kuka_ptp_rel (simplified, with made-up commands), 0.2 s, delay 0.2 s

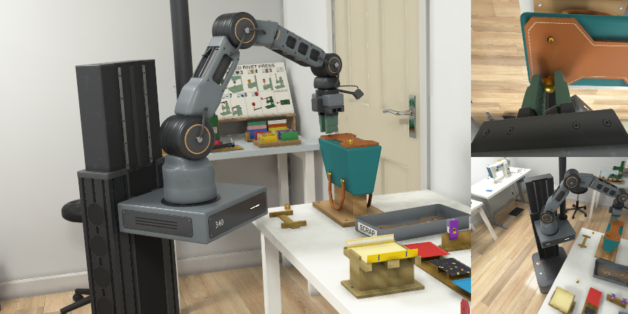R joints -67 27 89 0 64 -171, 251 454 249, 1 0 -100, 85 -53 0, 17. Torso joints 502. Base. Camera 1114 -1377 543, -54 82 -18, 84 54 -6

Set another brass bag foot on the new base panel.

PTP_REL {A1 0.06, A2 0.41, A3 -0.49, A4 0.08, A5 0.24, A6 16.14}
GRIP(0.0)
